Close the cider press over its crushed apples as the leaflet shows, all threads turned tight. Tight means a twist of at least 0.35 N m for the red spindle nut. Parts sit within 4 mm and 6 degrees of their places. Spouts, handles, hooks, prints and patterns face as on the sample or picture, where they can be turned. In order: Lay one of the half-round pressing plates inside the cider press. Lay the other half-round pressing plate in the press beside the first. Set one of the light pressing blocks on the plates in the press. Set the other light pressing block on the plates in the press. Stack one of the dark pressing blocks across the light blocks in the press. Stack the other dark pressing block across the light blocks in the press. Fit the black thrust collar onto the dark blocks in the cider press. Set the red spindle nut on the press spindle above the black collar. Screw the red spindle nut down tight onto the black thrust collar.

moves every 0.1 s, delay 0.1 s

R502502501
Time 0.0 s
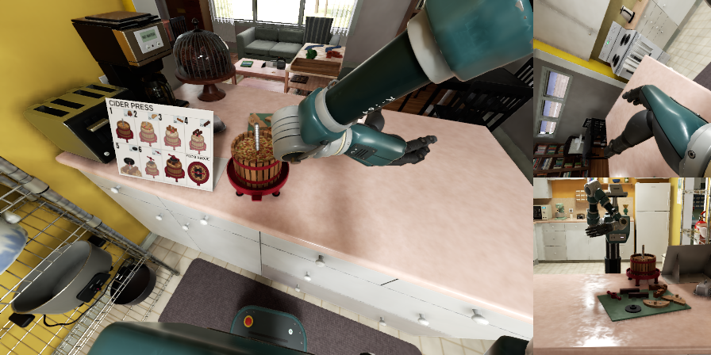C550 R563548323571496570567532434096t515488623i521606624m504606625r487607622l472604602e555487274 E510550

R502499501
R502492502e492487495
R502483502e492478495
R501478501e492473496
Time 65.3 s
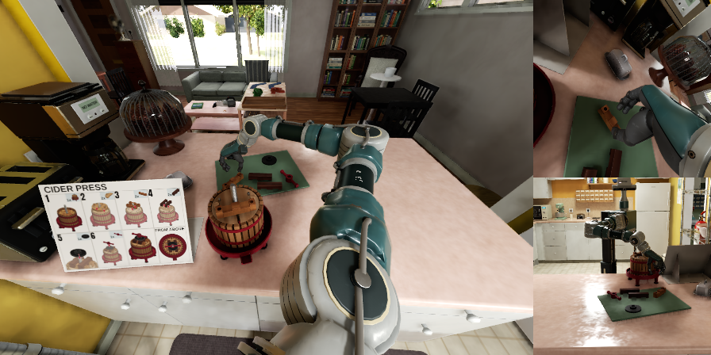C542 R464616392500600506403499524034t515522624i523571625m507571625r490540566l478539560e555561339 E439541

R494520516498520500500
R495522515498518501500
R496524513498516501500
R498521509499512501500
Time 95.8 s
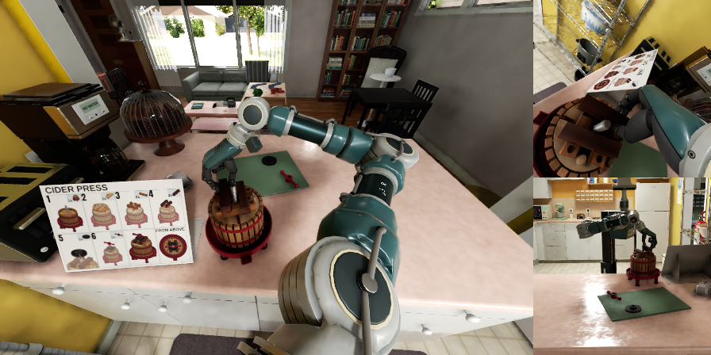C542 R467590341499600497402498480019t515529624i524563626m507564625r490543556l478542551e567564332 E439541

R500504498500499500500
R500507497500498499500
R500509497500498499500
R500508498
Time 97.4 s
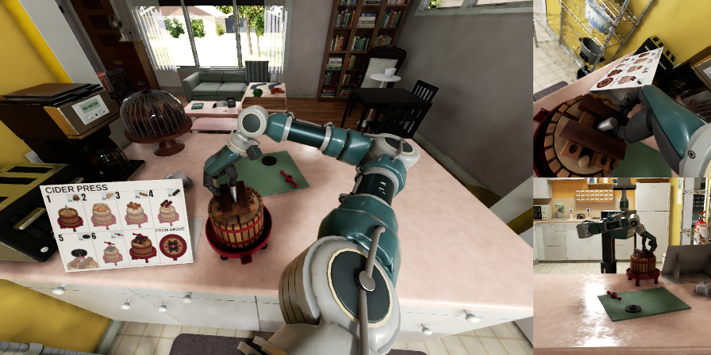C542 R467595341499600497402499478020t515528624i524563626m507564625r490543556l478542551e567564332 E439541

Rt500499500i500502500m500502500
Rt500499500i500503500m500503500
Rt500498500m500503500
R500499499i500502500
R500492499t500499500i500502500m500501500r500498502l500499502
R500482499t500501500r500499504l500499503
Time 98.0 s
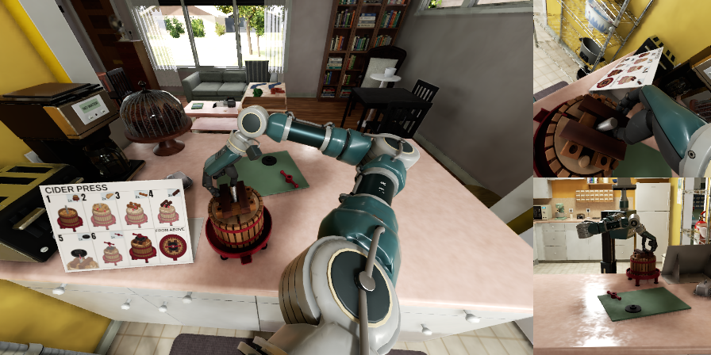C542 R467595341500600497402499478027t515525624i524566626m507567625r490543556l478542551e567564331 E439541

R500469500500501500500r500498507l501498506
R501461504500502500500t500498500i499503500m500502500r500499506l501499503
R507467518501509500500t500492500i499508500m500508501r500499503l501498504
R513481534501515500500m500508500r500500502l501499503
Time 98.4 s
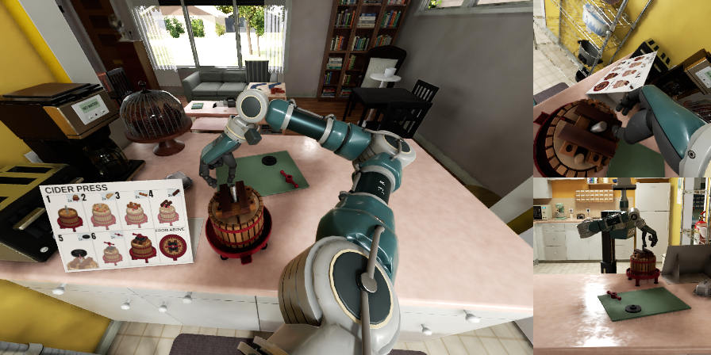C542 R467584342499600497402499479028t515525624i524568626m507568625r490541562l478540556e565563333 E439541

R516494544500520500500r500500502
R517501546500521500500l500500502
R516507545501521499500r500500502e503503497
R515510544501520499500l500500501e502505498
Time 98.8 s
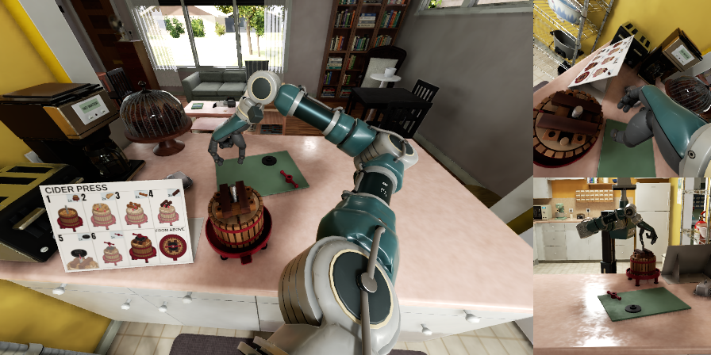C542 R472579358498600497400499504043t515518624i523576626m507576625r490541564l479539559e567563332 E439541

R514515543501520499500
R515519542501521500500
R515523540501521500500
R515525540501521500500
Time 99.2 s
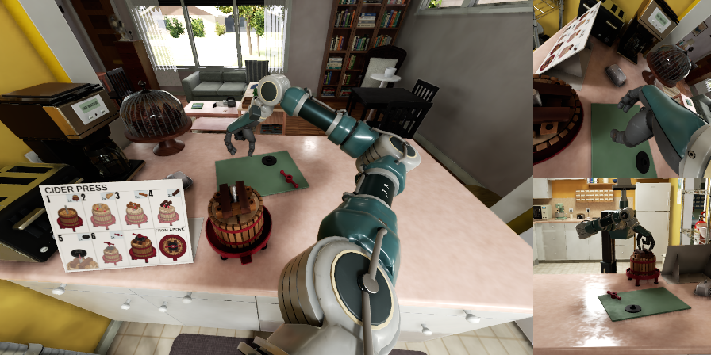C542 R478584377499600498405500532043t515517624i523576626m507576625r490541566l479539559e568564331 E439541

R514526540501520499500
R514526540501520499500
R513525539502521499500
R514525539502521500500
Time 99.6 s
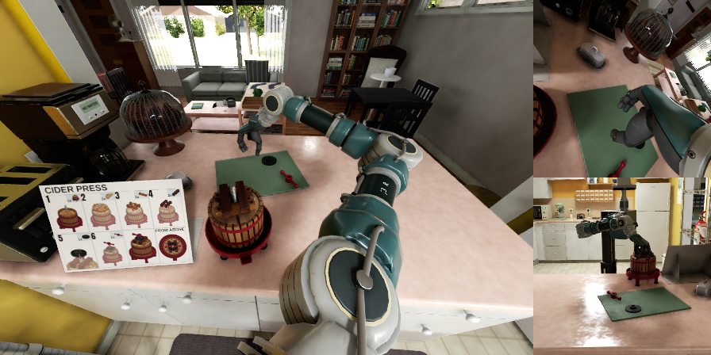C542 R484594394499600498418500558043t515517624i523576626m507576625r490541566l479539559e568563331 E439541

R514525540501521500500
R514525540501520499500
R514525540501520499500
R513525540501521499500
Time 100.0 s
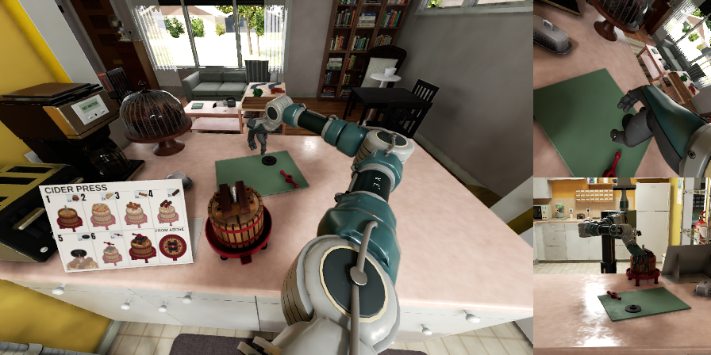C542 R490605411499600499439500579043t515517624i523576626m507576625r490541566l479539559e564561333 E439541

R514525540501521500500
R513524540501521500500
R514524540501521499500
R513524539501520499500
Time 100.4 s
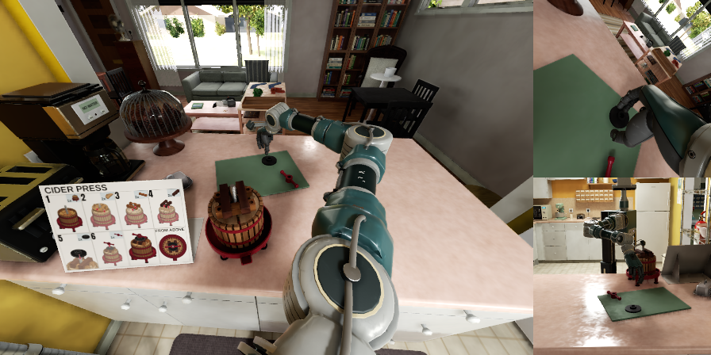C542 R496615428499600499464500593043t515517624i523576626m507576625r490541566l479539559e555561339 E439541

R512526535501518499500e459501516
R510528528502516500500e459503514
R506524518502511500500
R503519508501507500500
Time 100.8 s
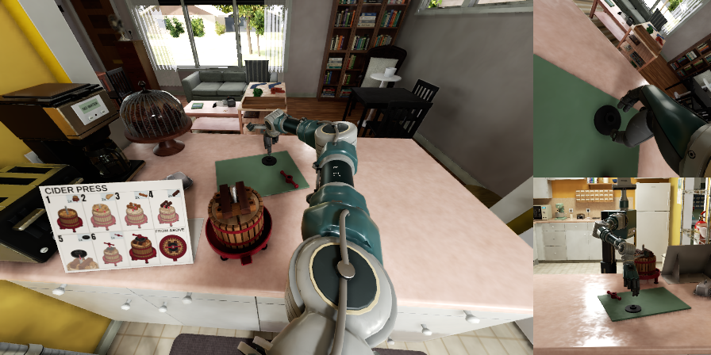C542 R501626443500600499489500599043t515517624i523576626m507576625r490541566l479539559e540562344 E439541

R501510502
hold
hold
hold
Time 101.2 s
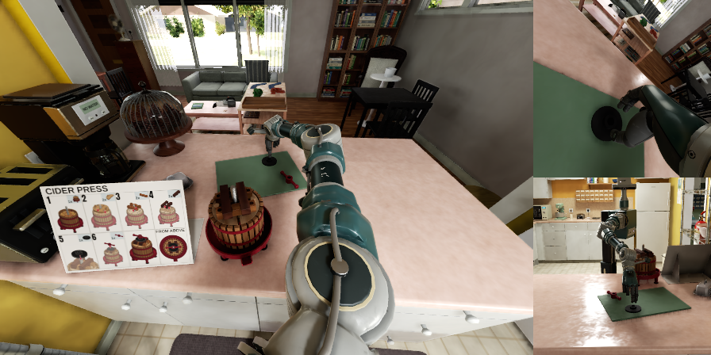C542 R502632446500600500496500600043t515517624i523576626m507576625r490541566l479539559e535564346 E439541

hold
hold
R499499496
hold
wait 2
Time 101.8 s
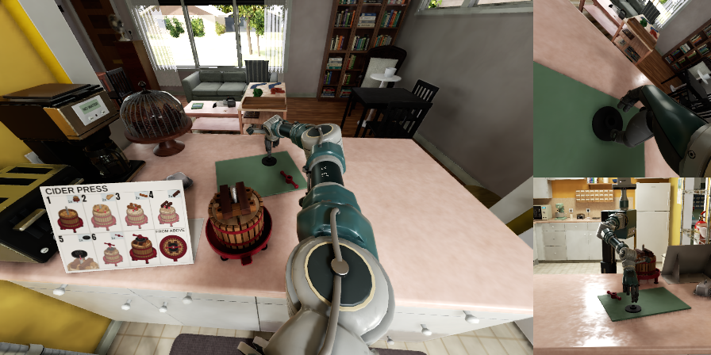C542 R501632445500600500495500600043t515517624i523576626m507576625r490541566l479539559e535564346 E439541

R501506497
R500513498
R500518498
R499519498t500503500i500496499m500498500
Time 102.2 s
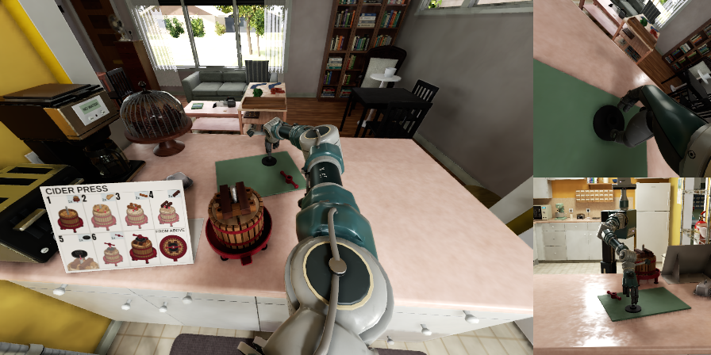C542 R501635446500600500495500600043t515517624i523576626m507576625r490541566l479539559e534565346 E439541

R501516497t500505500i500494499m500495500
R501512497t500505500i500494500
R501506497t500505500i500496500m500495500
Rt500504500i500496500m500495500
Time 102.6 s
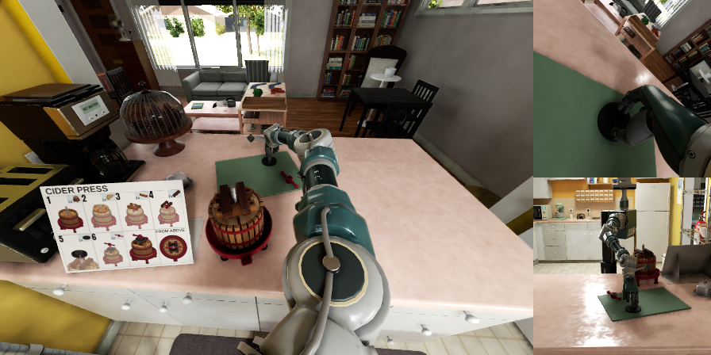C542 R501642446500600500495500600034t515522624i523570625m507571625r490541566l479539559e531568346 E439541

Rt500504500i500495500
Rt500505500m499500500
Rt500500499i500498500
Rt501510498i500497499m500495499r500500499l500500499
Rt502519494i499492497m500490497r500500497l500500497
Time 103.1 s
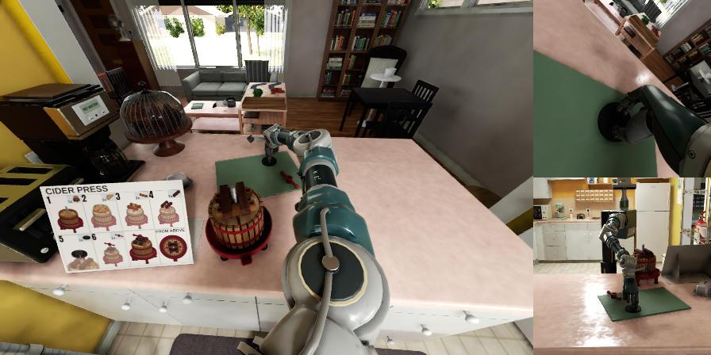C542 R501642446500600500495500600029t515524624i524567626m506570625r490541566l479539559e531568346 E439541

Rl501500497
Rt502519495i499491498r500500497
Rm500491497r500500497l501501497
hold
Rt501519495i498490497m499490497r500500497
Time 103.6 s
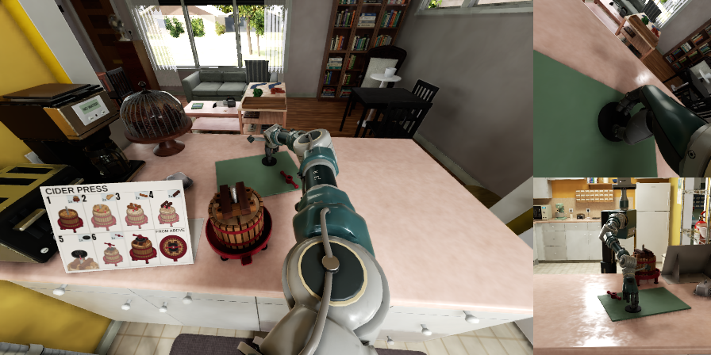C542 R501642446500600500495500600025t515527624i524566625m506568625r490541562l479539556e531568346 E439541

R501496497t501520494r500500497l500500498
R501491497t502520494m499490496l500500498
R501484497t502522493i498489497m500489496r500501497l500501498
R500477496t503524492i498488496m500488495
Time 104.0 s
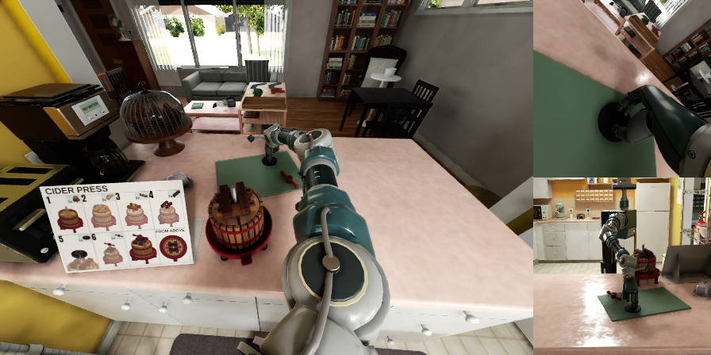C542 R501641446500600500495500600025t515527624i524566625m505568625r490541558l479540553e532568346 E439541

R500475496t502525492l500501499
R500479496r499501499l500501499
R500487497
hold
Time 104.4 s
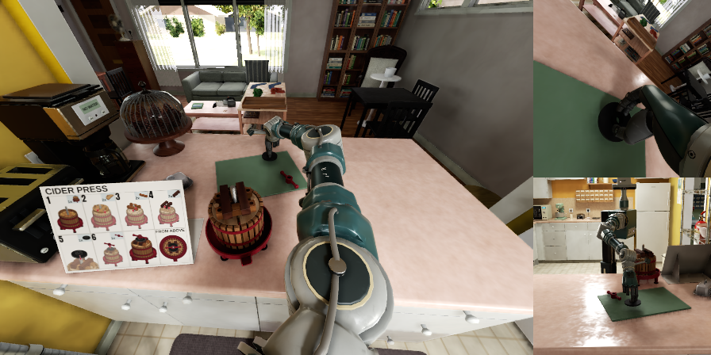C542 R501632445500600500495500600025t515527624i523565625m506567625r490542557l478541551e535564346 E439541

hold
hold
hold
R499492493500499500500
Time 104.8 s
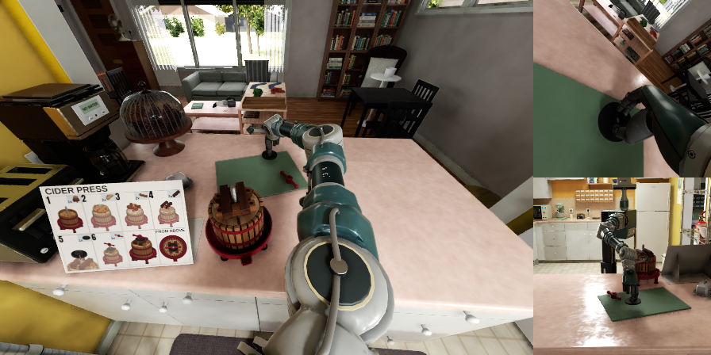C542 R501631445500600500495500600025t515527624i523565625m506567625r490542556l478542551e536564345 E439541

R498485488500497500500
R496478479500492500500
R495475470500487499500
R492472463500483500500
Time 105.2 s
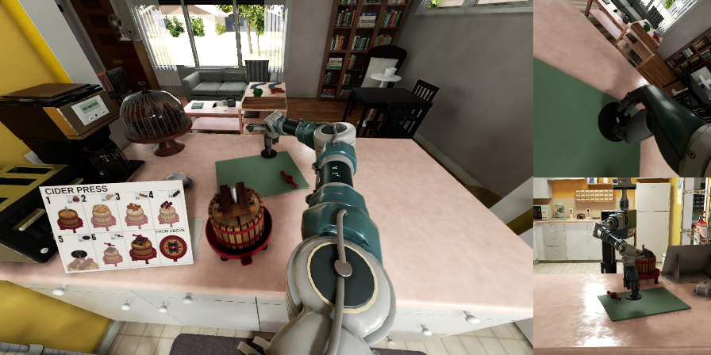C542 R500625440500600500488500599025t515527624i523565625m506567625r490542556l478542551e542562344 E439541

R491472459499481500500
R490472458499481500500e531503485
R489473458499481500500e527506486
R489473458499480500500
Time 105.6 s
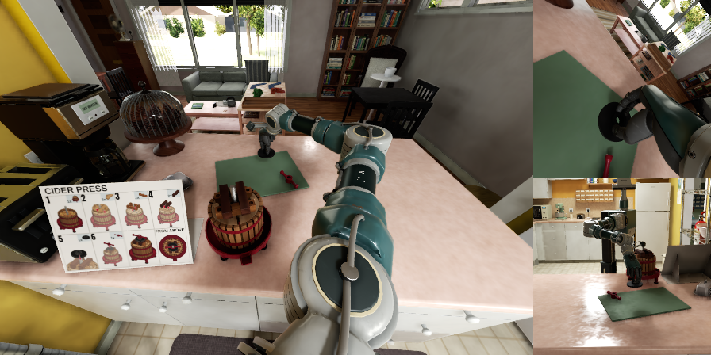C542 R497613425501600500463500593025t515527624i523565625m506567625r490542556l478542551e557560338 E439541

R490472458499480500500
R490472457499480500500
R490471457499480500500
R489472458499480500500
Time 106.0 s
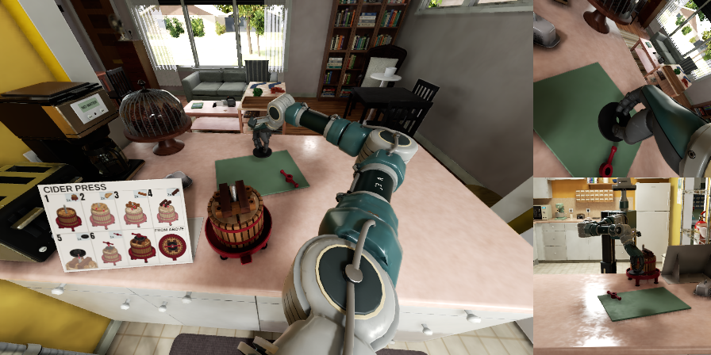C542 R493601409501600501439500580025t515527624i523565625m506567625r490542556l478542551e566561332 E439541

R490472458499480500500
R490472458499480500500
R490472458499480500500e501511497
R489472458499480500500e499512500
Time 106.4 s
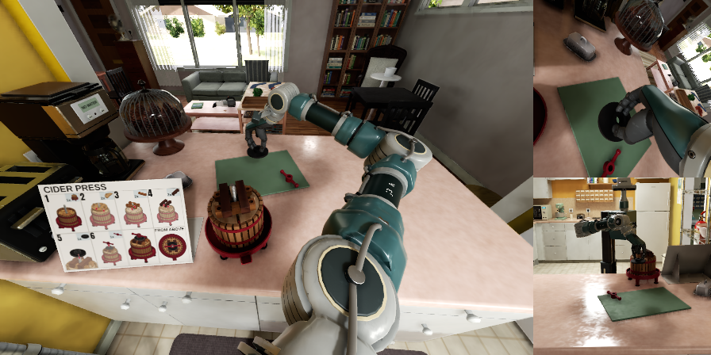C542 R489590392502600501420501560025t515527624i523565625m506567625r490542556l478542551e571561328 E439541

R489472458500480500500
R490474458499480500500
R490476457499480500500
R489479456499480500500
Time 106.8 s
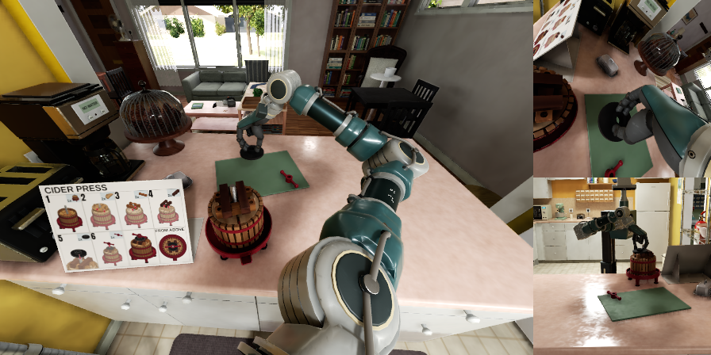C542 R485580376502600501407501536025t515527624i523565625m506567625r490542556l478542551e571565328 E439541

R489483454500480500500
R489488453500480500500
R489492452499480500500
R489495452499480500500e494501504
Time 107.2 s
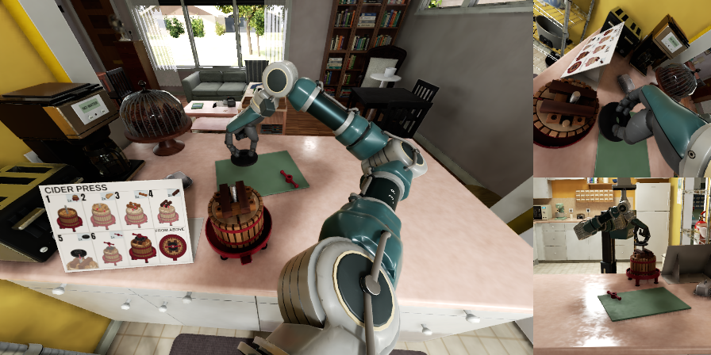C542 R481575358502600503400501509025t515527624i523565625m506567625r490542556l478542551e571565329 E439541

R489498452499481500500e495502504
R490500455500482500500e495501504
R491503461500485500500t502519493i499490497m500490497r500501499
R494509475499490500500t501507498i500495499m500496500
